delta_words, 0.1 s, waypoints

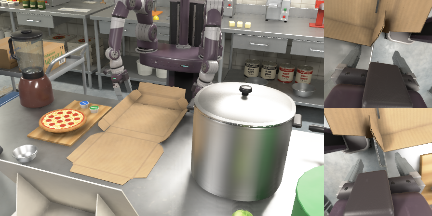R -189 790 1736, 25 96 -9, -38 1 -92, 94. L 173 791 1601, -25 96 9, 31 -1 95, 94. Base. Camera 1681, 0 45 89, 100 -1 0

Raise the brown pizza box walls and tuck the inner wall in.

R right 40 up 9 near 8 tipnear 7 cw 3 tipleft 1 L left 32 up 9 away 16 tipnear 6 ccw 2 tipleft 4 open 1 B500500500
